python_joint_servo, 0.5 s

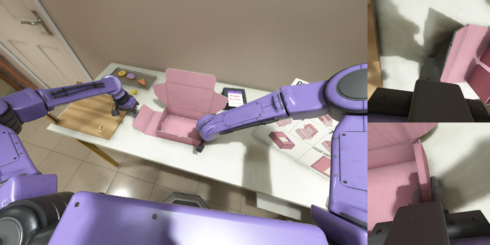R joints 116 12 44 115 -97 -63 136, 481 -63 24, 48 -7 -87, -13 -99 0, 13. L joints 105 59 53 91 -45 -73 33, 516 310 27, -4 -26 -96, -13 -95 27, 0. Torso joints 714. Base. Head 7 56. Camera 120 9 618, 55 7 -83, 12 -99 0
right.servo_j([2.028, 0.217, 0.770, 2.002, -1.700, -1.101, 2.366])
right.gripper.move(0.013)
left.servo_j([1.839, 1.030, 0.928, 1.589, -0.787, -1.279, 0.578])
left.gripper.move(0.000)
torso.move(0.714)
base.move(0.000, 0.000, 0.000)
head.move(0.125, 0.984)

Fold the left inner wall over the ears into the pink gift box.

right.servo_j([2.017, 0.206, 0.764, 1.995, -1.724, -1.107, 2.394])
right.gripper.move(0.006)
left.servo_j([1.808, 1.060, 1.005, 1.583, -0.522, -1.294, 0.462])
left.gripper.move(0.021)
